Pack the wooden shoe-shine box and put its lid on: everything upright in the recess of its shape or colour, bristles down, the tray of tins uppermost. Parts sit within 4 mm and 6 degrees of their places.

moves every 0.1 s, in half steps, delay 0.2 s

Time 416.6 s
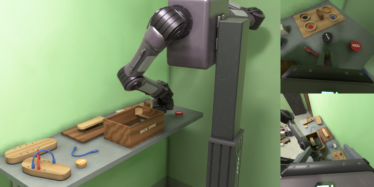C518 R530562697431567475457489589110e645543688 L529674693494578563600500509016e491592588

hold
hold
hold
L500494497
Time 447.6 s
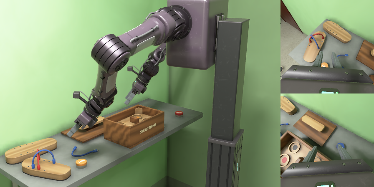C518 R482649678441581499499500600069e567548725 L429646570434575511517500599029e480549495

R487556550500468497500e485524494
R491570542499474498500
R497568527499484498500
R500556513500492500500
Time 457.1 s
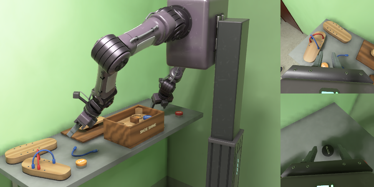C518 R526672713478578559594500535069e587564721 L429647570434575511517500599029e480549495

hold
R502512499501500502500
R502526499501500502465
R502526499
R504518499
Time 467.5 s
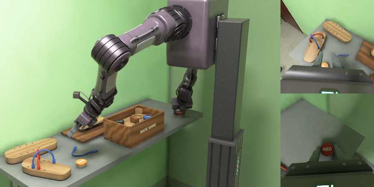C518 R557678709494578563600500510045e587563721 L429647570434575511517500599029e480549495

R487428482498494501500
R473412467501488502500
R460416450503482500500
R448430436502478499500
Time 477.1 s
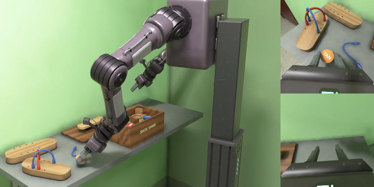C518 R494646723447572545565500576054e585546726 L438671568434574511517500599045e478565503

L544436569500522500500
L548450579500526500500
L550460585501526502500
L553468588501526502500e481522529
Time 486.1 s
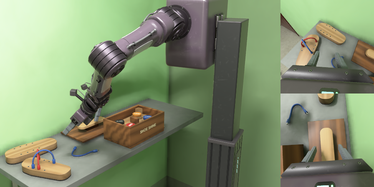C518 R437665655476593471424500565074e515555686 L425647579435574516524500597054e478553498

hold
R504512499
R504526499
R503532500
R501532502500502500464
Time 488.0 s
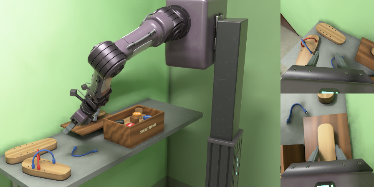C518 R437662655475593472425500566049e516555686 L425647579435574516524500597054e478554498

R531406495498528501500
R532426493498534501500
R532444493500536500500
R531458495500538500500
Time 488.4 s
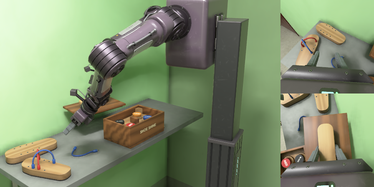C518 R442642654471593476435500576049e521540700 L425647579435574516524500597054e478553498

R531470495498538501500
R529476496498536501500
R528480497499536498500e501494502
R528484497499538498500e497494500
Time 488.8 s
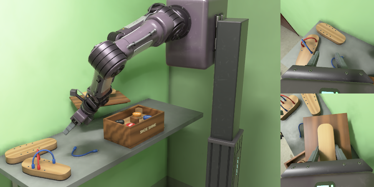C518 R449633652465593487464500593049e526537705 L425647579435574516524500597054e478553498

R528488497500538500500
R528490497500536500500
R528490497500536500500
R528492497500536500500
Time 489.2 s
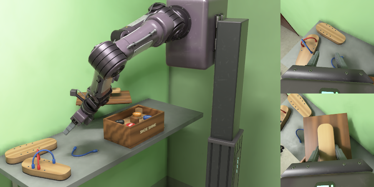C518 R455630652463593497492500600049e526537706 L425647579435574516524500597054e478554498

R528494497500536500500
R526496498500538500500
R526498498500538500500
R528498497500536500500
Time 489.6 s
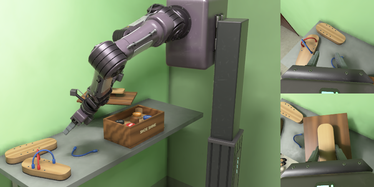C518 R459629651463593507517500599049e525538704 L425647579435574516524500597054e478554498

R528496497500536500500e482500479
R528498497498538501500e477480472
R526498498501538502500e472468466 Le500504500
R526498498500536500500e473462463
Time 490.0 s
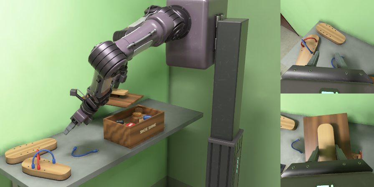C518 R465630651468593518548500588049e521540700 L425647579435574516524500597054e478554498

R525498497500536500500e476462461
R526500498500538500500e475466456
R526498498500538500500e479470458 Le497500502
R527498500500538500500e481468457
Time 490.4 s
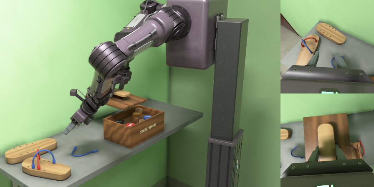C518 R470630650474593527571500570049e515532692 L425647579435574516524500597054e478554498

R526500498500538500500e482468456
R528500497500536500500e486478461
R526498495500536500500e489486468
R526500495500538500500e490488470
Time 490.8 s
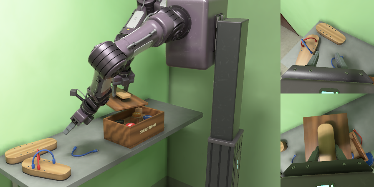C518 R475631649483593533589500546049e511525682 L425647579435574516524500597054e478554498

R525502497501538502500e491498474
R525502497501536502500e492500476
R528502497500536500500e495494479
R526502495500536500500e496500488
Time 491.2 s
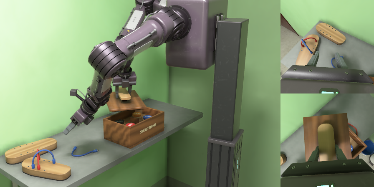C518 R480632648493593537598500518049e509523676 L425647579435574516524500597054e478554498

R526502495500536500500e495498484
R525504497500536500500e495500484
R524504495500536500500e498508497
R525506494500538500500e497518500
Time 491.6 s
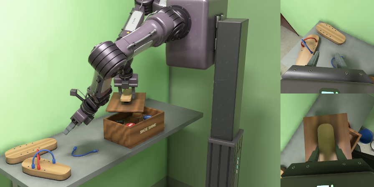C518 R485634647504593538599500490049e508523673 L425646579435574516524500597054e478554498

R524508495500538500500e498502494
R524510495500536500500e497502490
R524510495501536502500e498514501
R524516492501534502500e499524508
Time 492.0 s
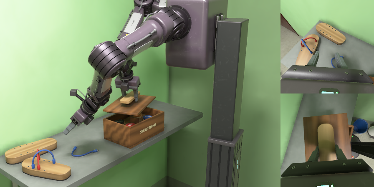C518 R490636646515593535592500461049e507524672 L425647579435574516524500597054e478554498

R521522495500530500500e499528506
R516524498500522500500e498524501
R509522498498512501500
R504516499
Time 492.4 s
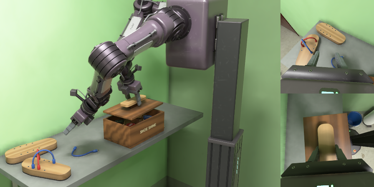C518 R495641645523592530580500440049e507529673 L425647579435574516524500597054e478554498

R504506499500500500500
hold
hold
R503496500
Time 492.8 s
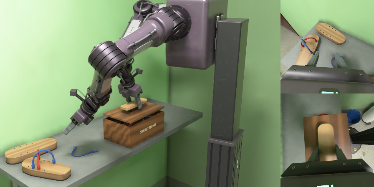C518 R495645645523593529578500437049e507532673 L425647579435574516524500597054e478554498

R503496500500502500500
R503500500500502497500
R503504500499500496500
R503506500499500496500
R501506502
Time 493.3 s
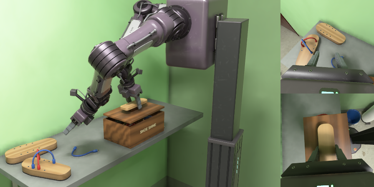C518 R495645645525592529577499436049e507533672 L425647579435574516524500597054e478554498

R500504503
R498504501
R500504500
R504504499501500502500
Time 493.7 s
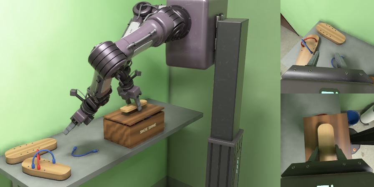C518 R495647645527592529577498436049e507534672 L425647579435574516524500597054e478554498

R504504499501500504500
R504504499501500504500
R506502501
hold
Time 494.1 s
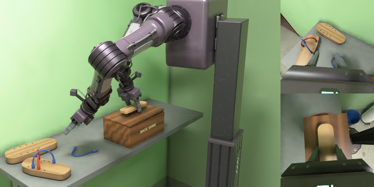C518 R494649645525592529577499436049e507536671 L425647579435574516524500597054e478554498

R503496500500500500500
hold
hold
R503500500500500500512
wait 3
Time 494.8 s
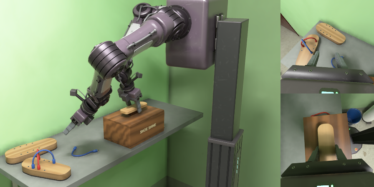C518 R495649645524593529577500436049e507536671 L425647579435574516524500597054e478554498

hold
hold
hold
hold
R504478502
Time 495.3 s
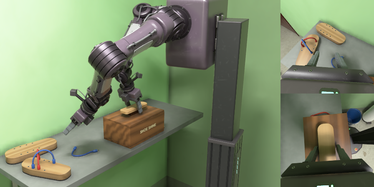C518 R495650645524593529577500436061e507536671 L425647579435574516524500597054e478554498

R508456501
R529440496
R553434491500500500519e509448518
R576446486e508440504
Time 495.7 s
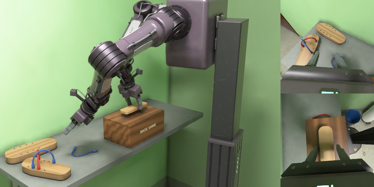C518 R495645645524593529577500436061e507533673 L425647579435574516524500597054e478554498

R590464483e506452498
R585476484e504476499
R569482486
R550488490
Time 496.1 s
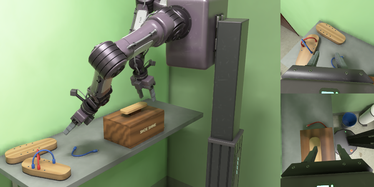C518 R512633641523593529577501436073e509522675 L425646579435574516524500597054e478554498

R532492496
R516496498
hold
hold
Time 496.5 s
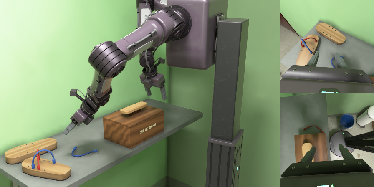C518 R522630639524593529577501436080e509521676 L425647579435574516524500597054e478554498

hold
hold
hold
R503502500
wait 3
